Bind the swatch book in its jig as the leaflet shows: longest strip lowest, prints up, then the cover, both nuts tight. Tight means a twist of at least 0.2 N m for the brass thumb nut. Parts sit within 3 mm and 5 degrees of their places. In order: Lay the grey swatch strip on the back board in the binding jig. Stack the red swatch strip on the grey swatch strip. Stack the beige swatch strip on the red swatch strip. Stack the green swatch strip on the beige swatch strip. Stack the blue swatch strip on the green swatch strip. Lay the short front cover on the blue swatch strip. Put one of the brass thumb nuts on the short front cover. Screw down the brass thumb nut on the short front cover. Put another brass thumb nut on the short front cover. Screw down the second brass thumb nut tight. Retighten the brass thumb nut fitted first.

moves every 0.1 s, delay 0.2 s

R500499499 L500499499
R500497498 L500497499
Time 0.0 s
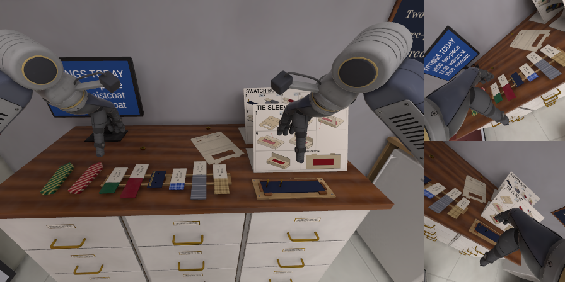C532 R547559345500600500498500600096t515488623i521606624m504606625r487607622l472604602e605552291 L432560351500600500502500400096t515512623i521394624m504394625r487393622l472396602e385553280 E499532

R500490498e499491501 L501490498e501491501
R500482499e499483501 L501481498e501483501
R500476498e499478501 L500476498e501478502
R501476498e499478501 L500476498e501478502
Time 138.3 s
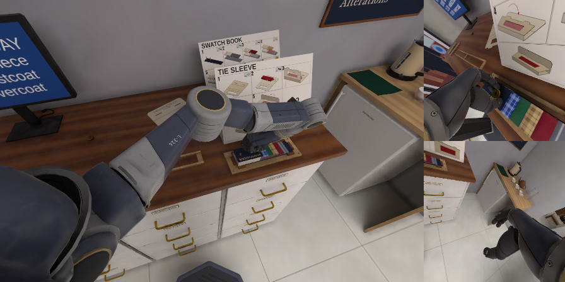C550 R623589242500600500551500586063t515508624i524585625m506586625r490540566l479539560e588539287 L538633355500600500598500478021t515471625i524436626m506433625r490460566l479461560e494563324 E521550

L498499499500514500500t500492497i499505498m500505498r500500497l501500497
L499499499500527500500t501490497i499506498m500506498r500500497l501500497
L499499499500540499500t501489497e476483515
L499499499500550499500r500500497l500500498
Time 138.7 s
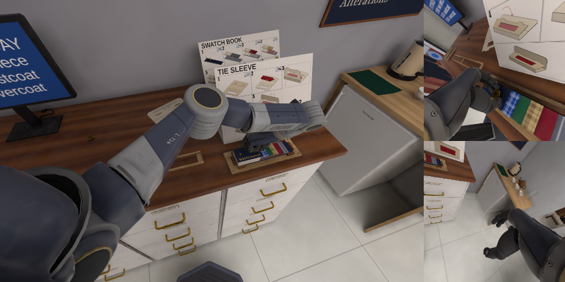C550 R623589242500600500551500586063t515508624i524585625m506586625r490540566l479539560e588539287 L538633355499600500593500464018t516470624i524436625m506436625r491460562l480461556e493563325 E521550

L498499499500554500500t501487496i499507498m499507497r499500497l500500498
L498499499500555500500t501485495m499508497e459481514
L499499499500555499500t500483495i499509498r500499498l500499498
L499499499500554499500t500483494i499509497m500508497e455483508
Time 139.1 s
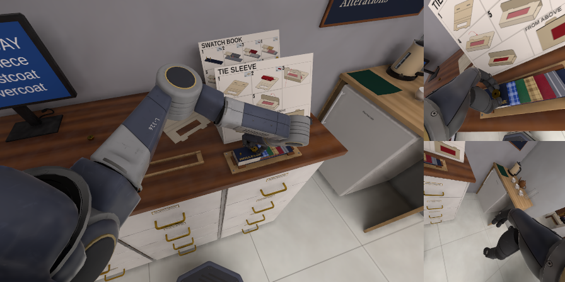C550 R624589242500600500551500586063t515508624i524585625m506586625r490540566l479539560e588539287 L538633355500600500544500410018t516470624i524436625m506437625r490460559l479461553e479555332 E521550

L498499499500554499500
L498500499499553500500t501484495r499499499l500499499e456489502
L499499499499545500500
L499499499500534499500t500488496i499506498m500506498e477494499
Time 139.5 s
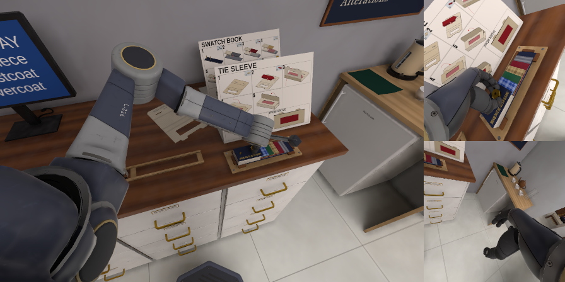C550 R624588242500600500551500586063t515508624i524585625m506586625r490540566l479539560e588539287 L538632355499600500464500407017t516469623i524437625m506437625r491460557l479460552e459547335 E521550

L499499499500519499500t500496499i500502500m500502500r501500500
Lt500501500i500499500m500499500l500501501
Lt500502500i500498500m500498500
Lt500502500i500497500m500497500
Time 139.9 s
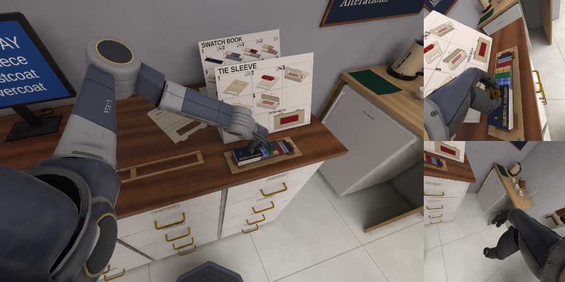C550 R624588242500600500551500586063t515508624i524585625m506586625r490540566l479539560e589539287 L538633354499600500428500430019t516470624i524436625m506436625r490459557l478459551e449544335 E521550

Li500498500m500498500
hold
Lt499501500m500499500r499500503l501500502
Lt499502500i499499500r499501504l501502503
Lr499499505l500501505
